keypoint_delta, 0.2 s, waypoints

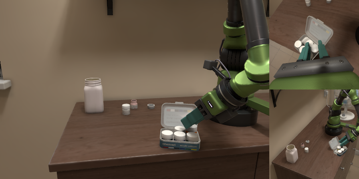R 152 215 506, -46 70 54, 76 0 65, 29. Camera 278, 0 24 97, 100 1 0

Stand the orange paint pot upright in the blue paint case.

R501510501493500493503500503
